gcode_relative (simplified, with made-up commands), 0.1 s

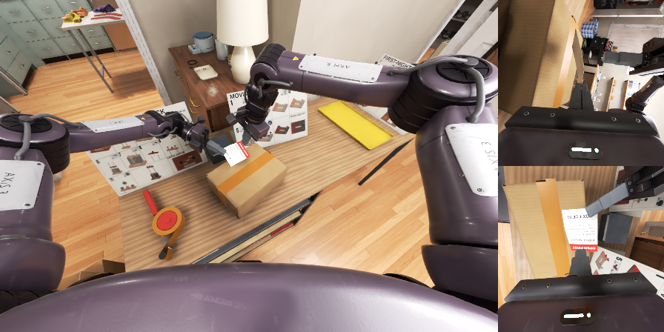R 563 15 246, 10 24 -97, 74 63 23, 0. L 539 103 212, -38 -86 -34, -13 -31 94, 0. Base. Head 0 54. Camera 130 1 690, 58 0 -81, 0 -100 0

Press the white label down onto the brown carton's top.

G4 P0
